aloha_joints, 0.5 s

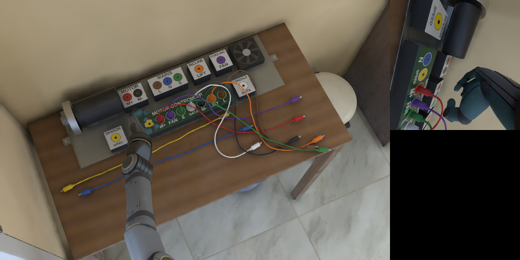R joints -36 56 -44 80 95 -11 -119, 700 -35 106, 36 -79 -51, 92 40 3, 11, tips 13 23 90, 14 56 92, 6 37 57. Torso joints 492. Base. Camera 153 65 1424, 32 -14 -94, -41 -91 -1
[-0.632, 0.976, -0.762, 1.397, 1.658, -0.192, -2.073, 0.13, 0.013, 0.023, 0.090, 0.014, 0.056, 0.092, 0.006, 0.037, 0.057, 0.492, 0.000, 0.000, 0.000]

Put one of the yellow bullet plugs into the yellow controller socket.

[-0.699, 0.767, -0.708, 1.534, 1.306, -0.170, -1.464, 0.14, 0.014, 0.023, 0.090, 0.014, 0.056, 0.091, 0.006, 0.037, 0.061, 0.492, 0.000, 0.000, 0.000]
